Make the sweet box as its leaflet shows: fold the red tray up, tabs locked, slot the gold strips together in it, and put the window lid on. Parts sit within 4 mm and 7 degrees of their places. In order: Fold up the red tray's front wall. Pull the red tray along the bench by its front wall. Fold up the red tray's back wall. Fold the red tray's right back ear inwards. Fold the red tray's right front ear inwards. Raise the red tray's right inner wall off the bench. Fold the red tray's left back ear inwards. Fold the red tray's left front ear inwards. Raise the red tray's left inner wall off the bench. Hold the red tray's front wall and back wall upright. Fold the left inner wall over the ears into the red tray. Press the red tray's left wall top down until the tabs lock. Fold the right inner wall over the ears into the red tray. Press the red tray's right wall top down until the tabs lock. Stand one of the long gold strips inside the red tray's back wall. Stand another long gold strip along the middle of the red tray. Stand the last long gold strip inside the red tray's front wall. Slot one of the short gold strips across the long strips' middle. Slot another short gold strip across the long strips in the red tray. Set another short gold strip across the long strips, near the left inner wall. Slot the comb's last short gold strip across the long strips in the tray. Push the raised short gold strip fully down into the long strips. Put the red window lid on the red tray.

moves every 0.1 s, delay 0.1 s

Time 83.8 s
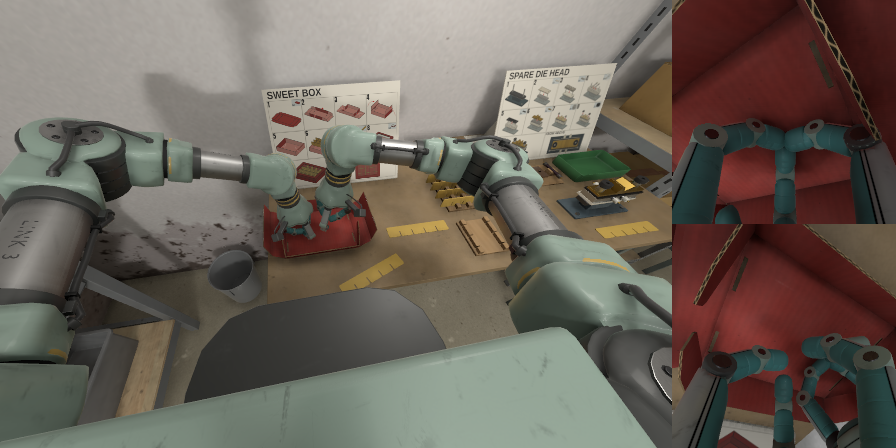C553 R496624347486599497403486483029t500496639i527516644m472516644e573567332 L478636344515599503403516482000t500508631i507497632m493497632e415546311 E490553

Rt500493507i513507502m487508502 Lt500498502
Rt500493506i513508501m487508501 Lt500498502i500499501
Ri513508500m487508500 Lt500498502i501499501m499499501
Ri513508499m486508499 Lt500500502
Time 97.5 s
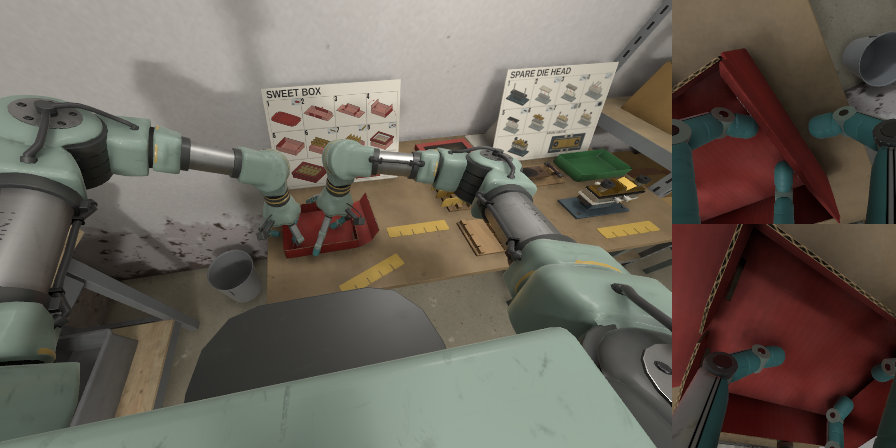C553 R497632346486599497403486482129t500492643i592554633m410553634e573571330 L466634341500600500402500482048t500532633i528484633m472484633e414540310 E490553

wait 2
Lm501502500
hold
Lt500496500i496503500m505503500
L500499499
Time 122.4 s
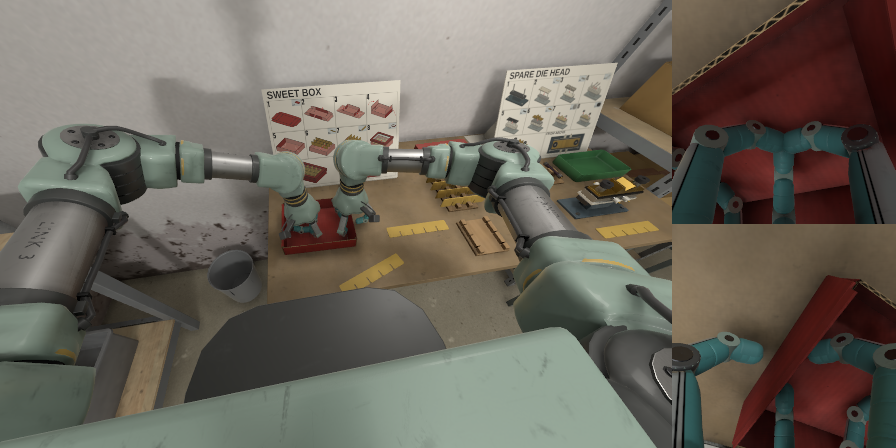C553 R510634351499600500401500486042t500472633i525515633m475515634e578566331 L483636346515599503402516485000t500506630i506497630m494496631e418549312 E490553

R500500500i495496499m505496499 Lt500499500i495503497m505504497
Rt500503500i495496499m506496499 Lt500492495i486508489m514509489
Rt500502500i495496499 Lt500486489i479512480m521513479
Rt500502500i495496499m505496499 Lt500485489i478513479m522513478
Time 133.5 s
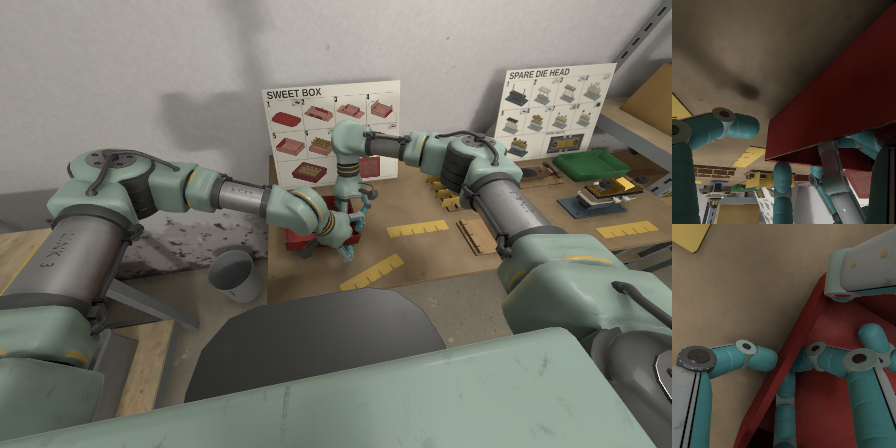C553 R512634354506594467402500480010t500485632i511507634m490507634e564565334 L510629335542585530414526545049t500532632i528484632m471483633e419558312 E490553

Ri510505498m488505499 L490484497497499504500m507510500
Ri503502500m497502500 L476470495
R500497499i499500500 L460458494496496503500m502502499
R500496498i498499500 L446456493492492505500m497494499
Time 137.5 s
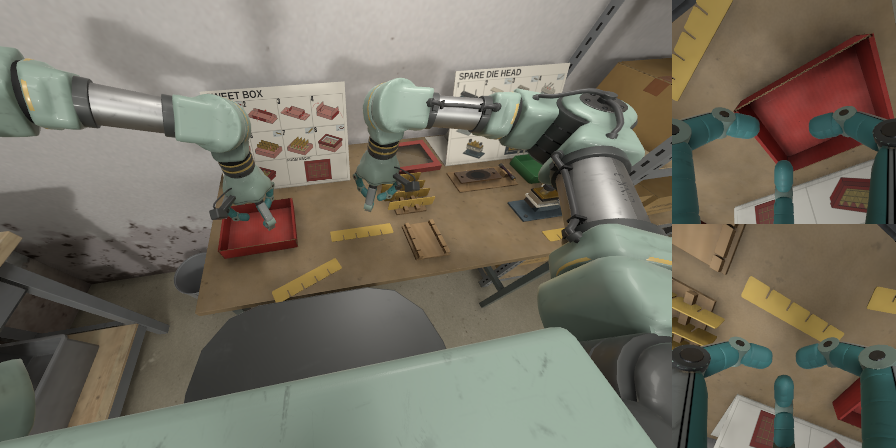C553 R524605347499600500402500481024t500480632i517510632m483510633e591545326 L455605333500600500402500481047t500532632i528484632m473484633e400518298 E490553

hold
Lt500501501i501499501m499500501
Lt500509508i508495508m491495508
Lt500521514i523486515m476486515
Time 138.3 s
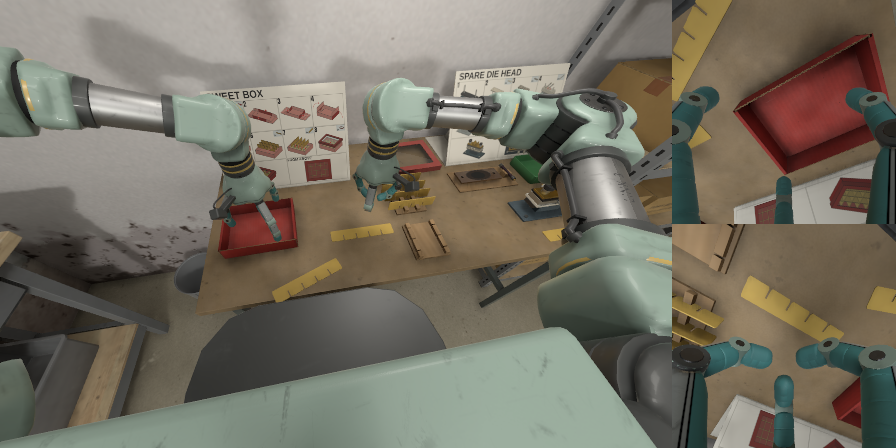C553 R524605347500600500402500481024t500480632i517510632m483510633e592545327 L455605333500600500402500481140t500577648i568461647m432461647e401519298 E490553

hold
hold
R485502484500515500500t500493500i506503500m494504500 L481493495t500491500i494504500m506503500
R470505469500531500500t500487502i512506502m488507502 L462488491t500486500i489506500m510506500
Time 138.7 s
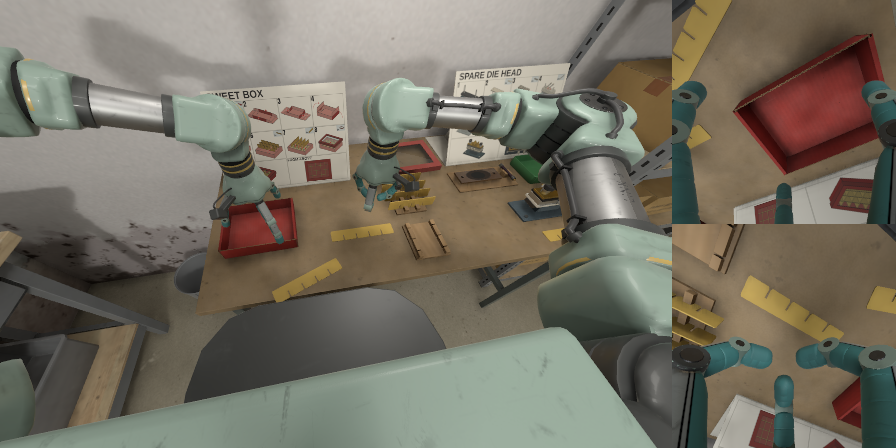C553 R523605346500600500401500483026t500478632i518511632m482511633e591545327 L455605333500600500402500481142t500580647i569460647m431460647e400518297 E490553

R457508456500544500500 L442488488t500488500i490506500m510506500
R452509452500548500500m493504501 L433492486t500492500i490506500m509505500
R451509451500549500500 L429496485t500495500i490506500m509505500
R453510452500549500500i501501500 L433497486t500496500i490506500m509505500
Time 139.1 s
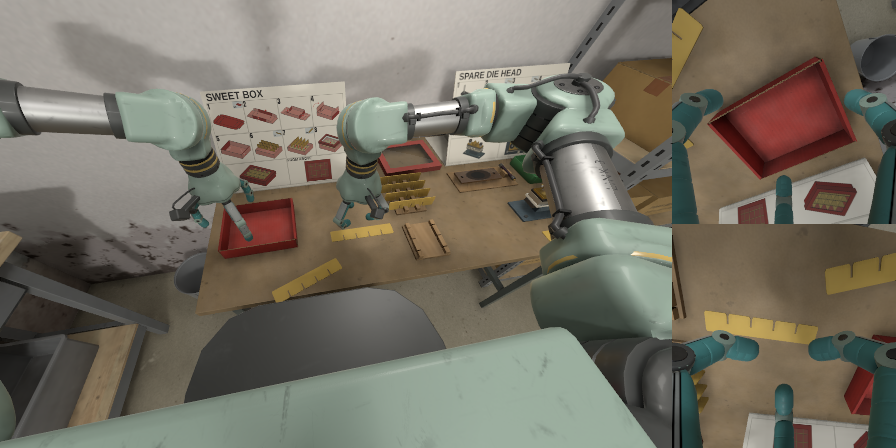C553 R509608332500600501405500533050t500467634i529516634m471517634e579539331 L435602330501600500402501481114t500566647i555468647m444467647e385519286 E490553

R454513452500549501500e442489510 L452497490t500495500i490506500m509505500
R457518455500547501500e442497508 L475498494t500493500i490506500m509506500
R465525462499539501500 Lt500492500i490506500m510506500
R475531472499529501500 Lt500492500i490506500m510506500
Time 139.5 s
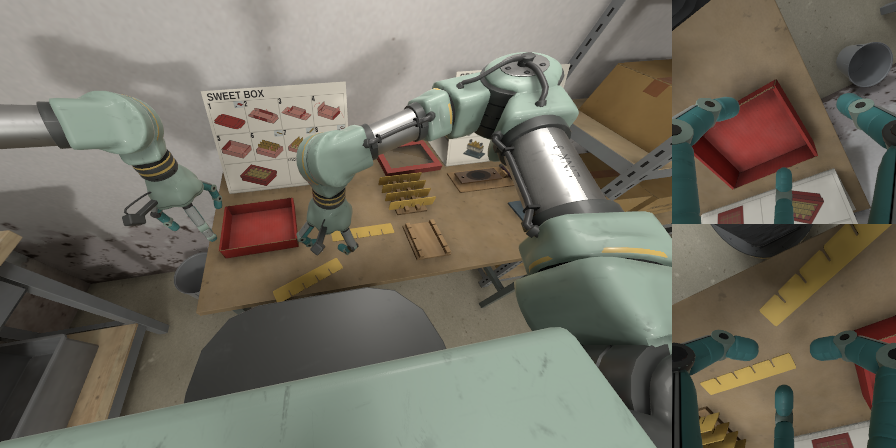C553 R495614318501600501434500575050t500467634i529517634m471517634e561536334 L423602327501600500402501481090t500558647i543475647m455474647e378521278 E490553

R486536482499518501500 Lt500492500i490506500m510506500
R492538490500510501500 Lt500492500i489506500m510506500
R497539495 Lt500492500i489506500m511506500
R499537498 Lt500489500i489506500m511506500
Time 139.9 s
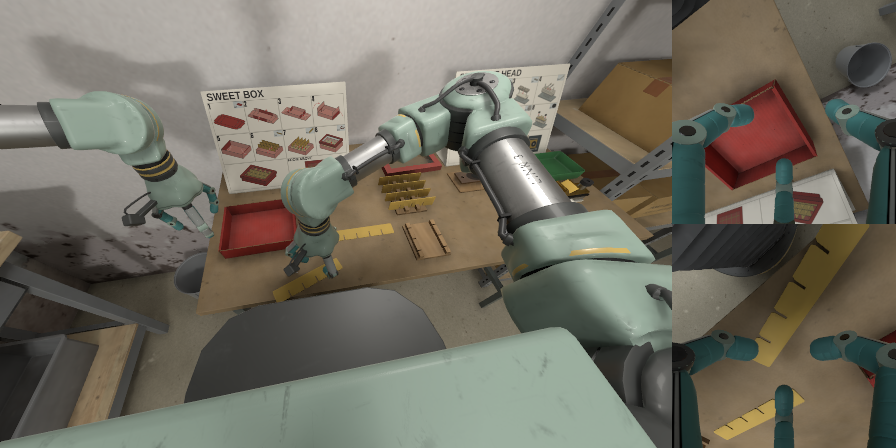C553 R491626313500600500448500585050t500467634i529517634m471517634e553544335 L423602327500600500402500481065t500548647i531482647m467481647e378521278 E490553

R501526499 Lt500488500i489506500m511506500
Lt500488500i494504500m511506500
Lt500487500i495503500m506503500
Lt500487500i496502500m505503500
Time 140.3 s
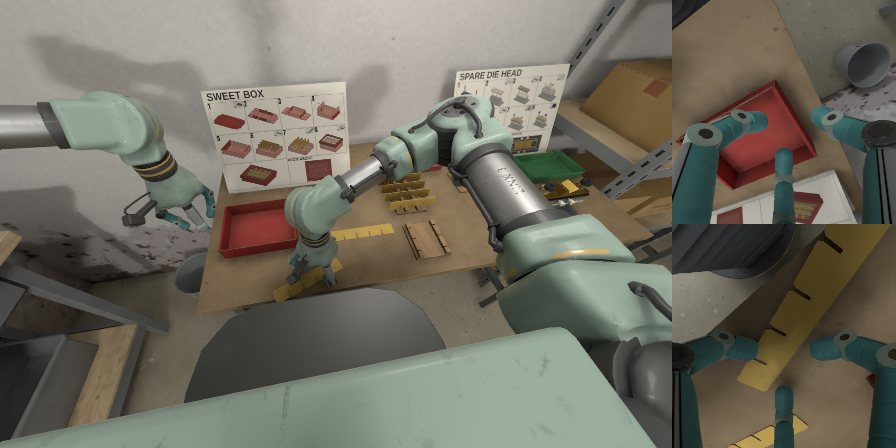C553 R491633313500600500448500585050t500467634i529517634m471517634e553550335 L423602327500600500402500481038t500532647i521488647m479488647e378521278 E490553

R501499499 Lt500497499i495503498m505503498
Lt500488495i483510492m517510492
Lt500497499i497502499m503502499
Lt500488496i489506494m511507494
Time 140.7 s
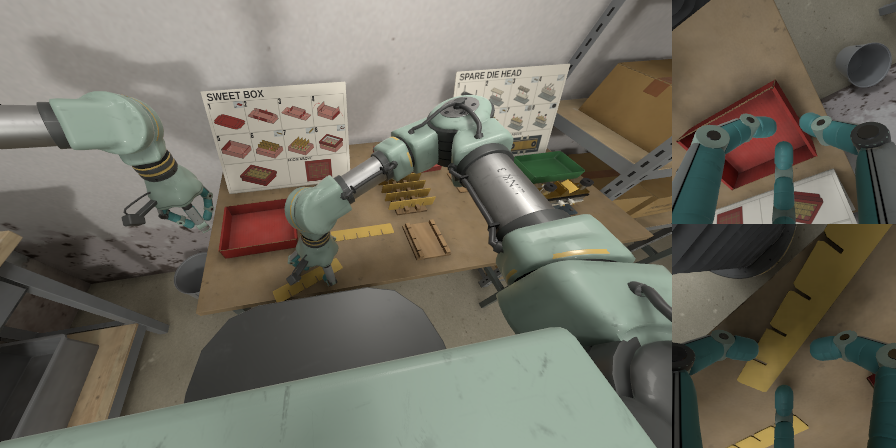C553 R491633313500600500448500585050t500467634i529517634m471517634e553550335 L423602327500600500402500481013t500521644i510494643m490494643e378521278 E490553

R502499500 L503498499t500502503i508495504m492495504
R503499500 Lt500503502
Lt500504502
R502499499
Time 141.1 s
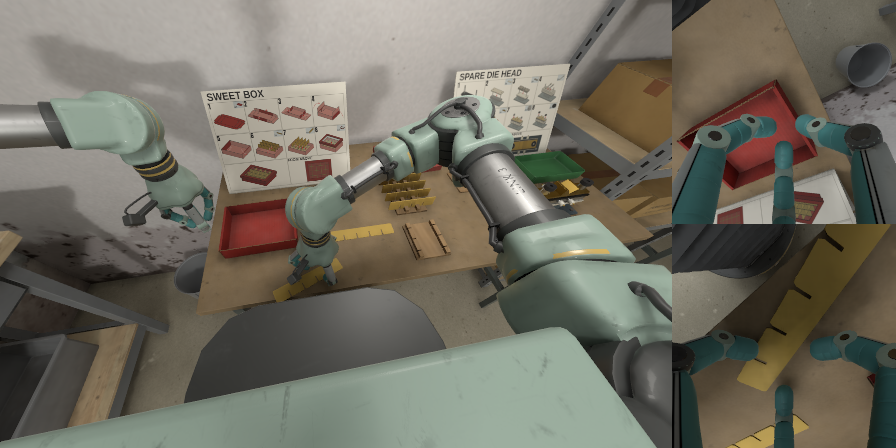C553 R491633314500600500448500585050t500467634i529517634m471517634e553550335 L424602327500600500402500481024t500522646i517490646m483490646e378521278 E490553

L502498499t500499500
Lm499500500
hold
R501500499
R501503497500501500500
R501507497
R501509497
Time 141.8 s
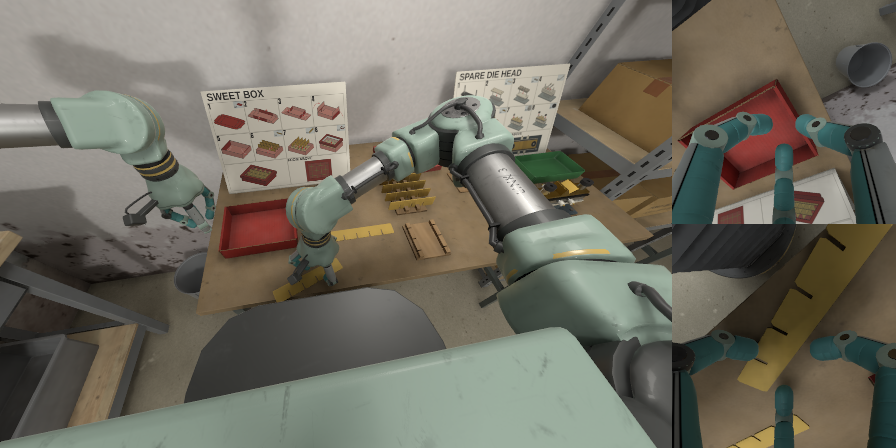C553 R491634313500600500448500585050t500467634i529517634m471517634e553551335 L424601327500600500402500481026t500521646i518490647m482490647e378521278 E490553

R501508498500501500500
hold
hold
hold
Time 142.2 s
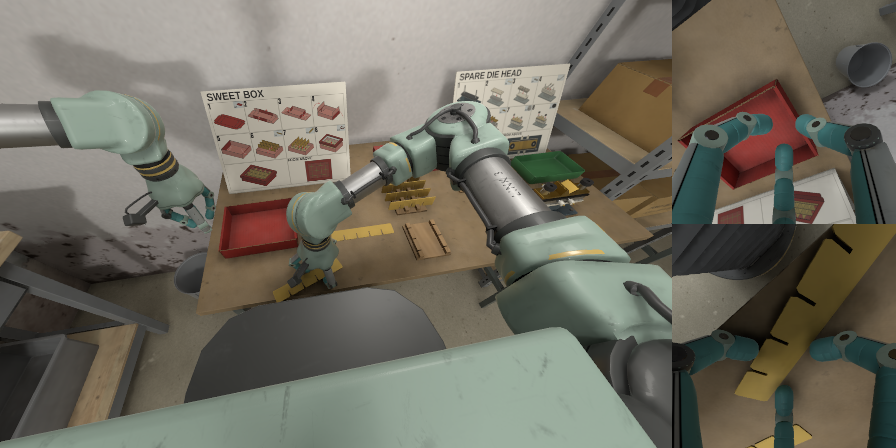C553 R491636313500600500449500586050t500467634i528516633m471517634e553553335 L424601327500600500402500481026t500521646i518490647m482490647e378521278 E490553

Rt500505498i496498499m505497498
hold
Rt500500499i499499500m501499500
Rt500501500i497498499m503497499
Rt500502500i497498499
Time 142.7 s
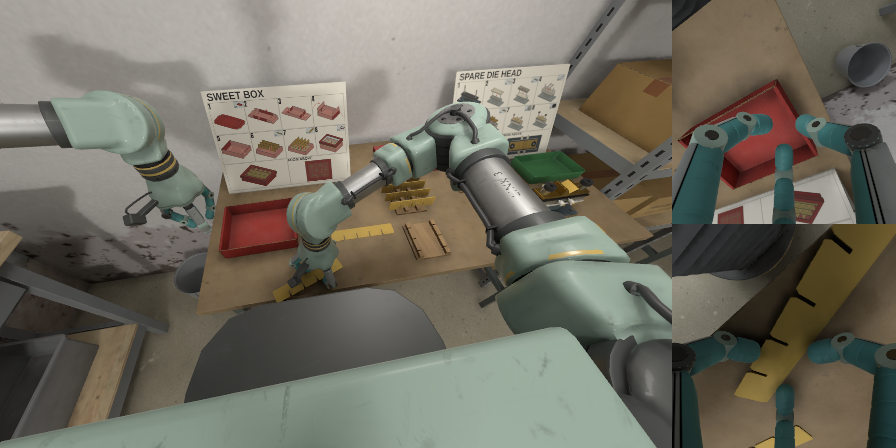C553 R491636313500600500449500586046t500468633i526516632m473516633e553553335 L424601327500600500402500481026t500521646i518490647m482490647e378521278 E490553

Rt500503499i496497498m504497498
Rt500504498m504496497
Ri498498499
R501498499
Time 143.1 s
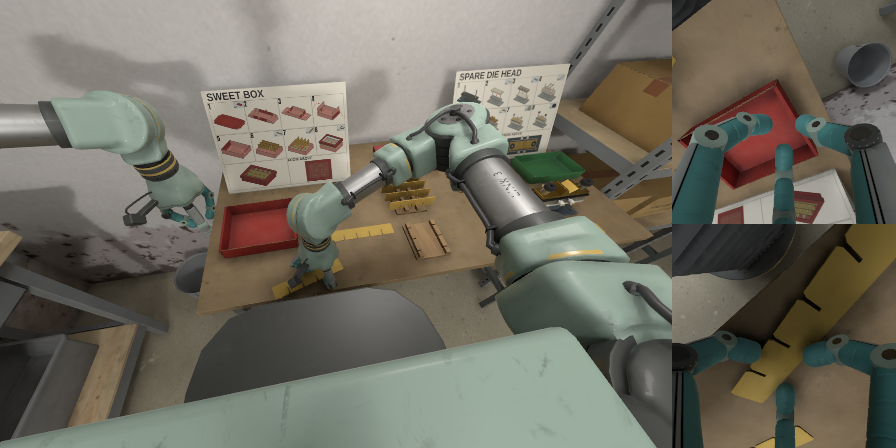C553 R491637313500600500449500586040t500470632i522513630m476515632e553553335 L424601327500600500402500481026t500521646i518490647m482490647e378521278 E490553

R501495499t500505499i497499500m504496499
R501491499m504497499e501497500
R501488499i498499500e501495500
R501483499t500498501i504502502m497501501e502492500
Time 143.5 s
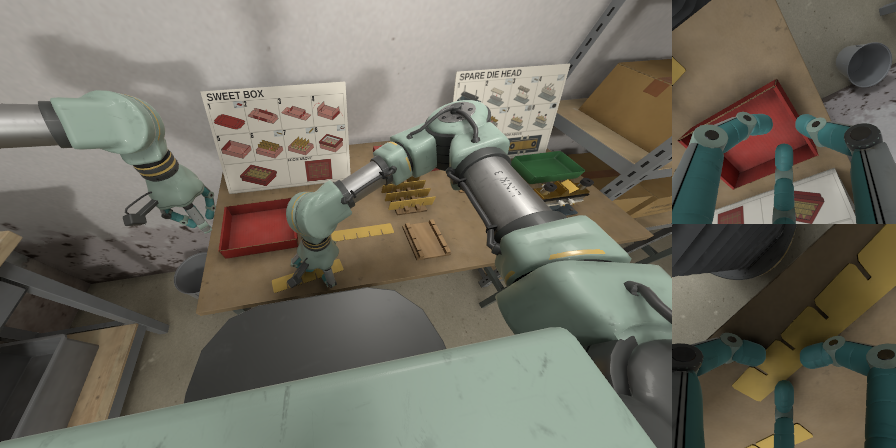C553 R491635313500600500449500586032t500475632i520512630m479512631e553552335 L424601327500600500402500481026t500521646i518490647m482490647e378521278 E490553

R501474499m496502502
R501473500
R501480499
R501491499
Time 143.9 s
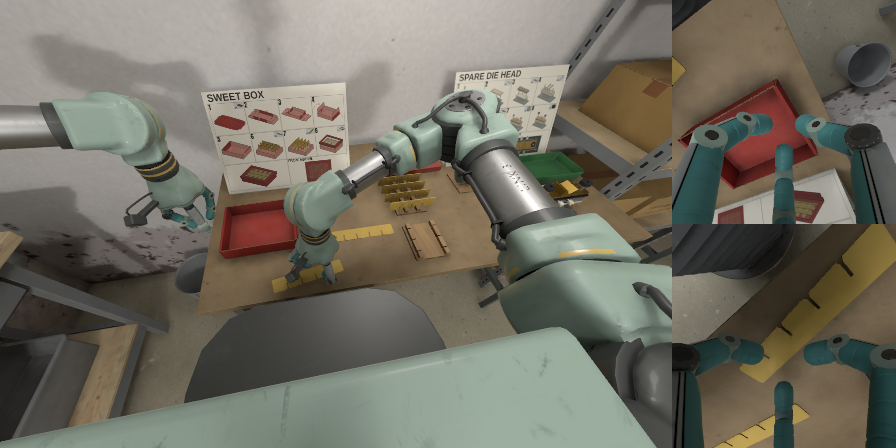C553 R491628313500600500449500586039t500472633i524514632m476514633e554547335 L424602327500600500402500481026t500521646i518490647m482490647e378521278 E490553

hold
hold
R501511499t500497500i502501500m498501500
R501521500t500495501i505503501m496503501
R502522499
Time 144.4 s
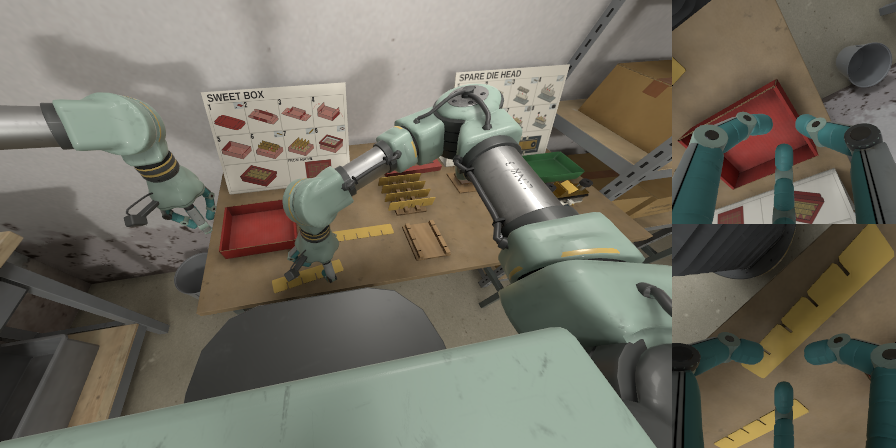C553 R491629313500600500449500586042t500470633i525514632m475514633e553548335 L424602327500600500402500481026t500521646i518490647m482490647e378521278 E490553

Ri503502501m497502501
hold
hold
hold
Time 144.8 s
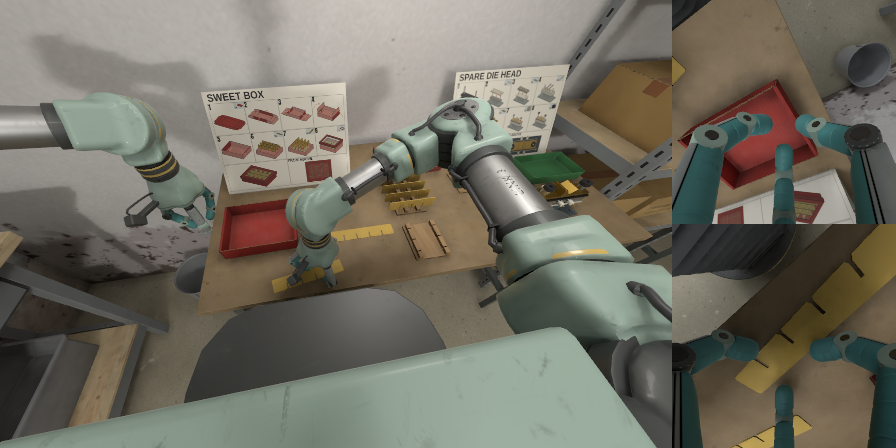C553 R491634313500600500449500586050t500467634i529517633m472517634e553551335 L424602327500600500402500481026t500521646i518490647m482490647e378521278 E490553

R501487502500509500500
R502478505500517501500
R502487505500518501500
R502506503500513500500
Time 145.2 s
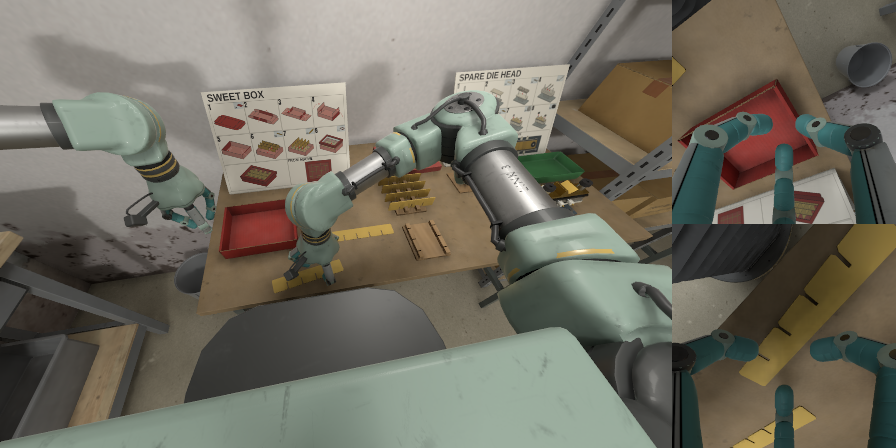C553 R491629314500600500461499592050t500467634i529517633m471517634e554547335 L424602327500600500402500481026t500521646i518490647m482490647e378521278 E490553

R502516500500506500500
hold
hold
hold
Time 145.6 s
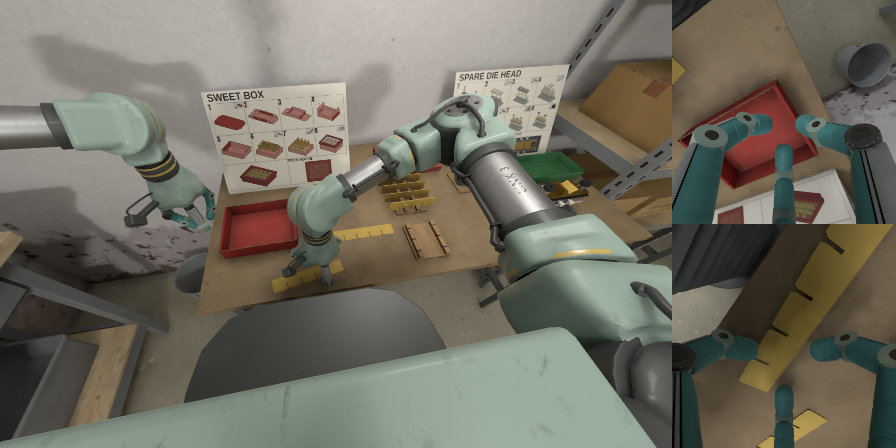C553 R492634314500600500466500594050t500467634i529517633m471517634e554550335 L424602327500600500402500481026t500521646i518490647m482490647e378521278 E490553

hold
R501503499
R501507499
R501510499
R501509499500501500500
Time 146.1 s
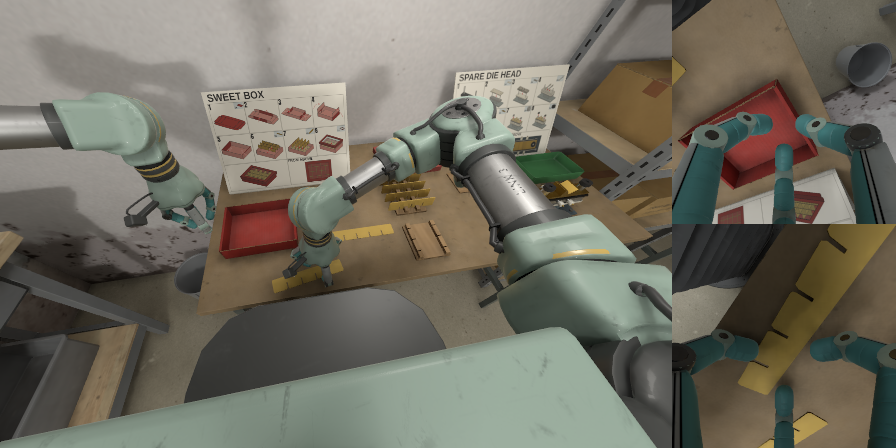C553 R492636314500600500466500594050t500467634i529517633m471517634e554551335 L424602327500600500402500481026t500521646i518490647m482490647e378521278 E490553

hold
R501502499
Ri500500501
hold
Rt500499501m500500501
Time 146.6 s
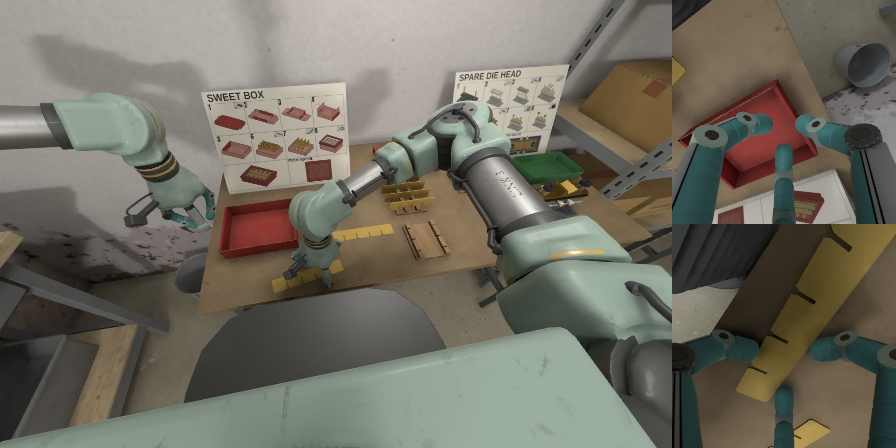C553 R491637315500600500466500594049t500467634i528516634m471517634e554552335 L424602327500600500402500481026t500521646i518490647m482490647e378521278 E490553

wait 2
Rt500501500i499499500m501499500
Rt500503499i496498498m504497498
Rt500504499i495497498m506497498
hold
Rt500503498i496498498m504498498
hold
